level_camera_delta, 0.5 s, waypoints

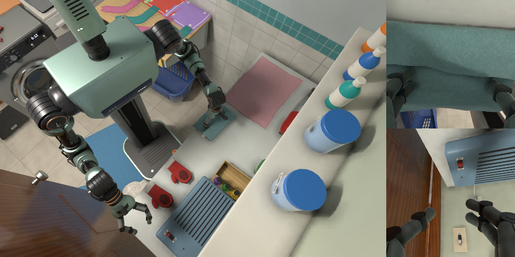R -200 924 -33, 50 64 -58, 76 0 65, 45, tips 0 -32 145, 12 31 146, -12 30 146. L 112 1155 512, 1 100 0, -68 1 -73, 110, tips 0 64 146, 12 -63 147, -12 -63 147. Base. Camera 2033, 0 93 37, 100 0 0

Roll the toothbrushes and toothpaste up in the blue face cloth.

R500500500500500500501t500500500i500500500m500501500 L495502509501492500497t500498501i500501500m500500500 B500500500
